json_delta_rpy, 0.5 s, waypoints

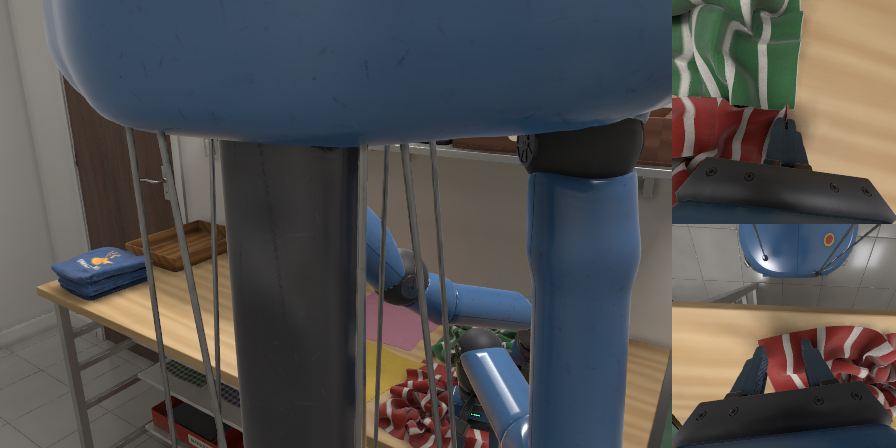R 307 -72 26, 12 0 -99, -17 99 -2, 48. L 557 -116 17, 28 0 -96, -1 -100 0, 2. Base. Camera -517 -304 724, 80 51 -30, 53 -85 -2

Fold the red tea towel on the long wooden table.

{"right": {"position": {"x": 0.5, "y": 2.7, "z": -5.9}, "rotation": {"roll": 0.0, "pitch": 0.1, "yaw": 0.1}}, "left": {"position": {"x": -1.2, "y": 0.9, "z": -3.1}, "rotation": {"roll": 0.3, "pitch": 0.5, "yaw": -0.2}, "grip": 0.04}, "base": {"forward": 0.0, "left": 0.1, "turn_left": 0.0}}
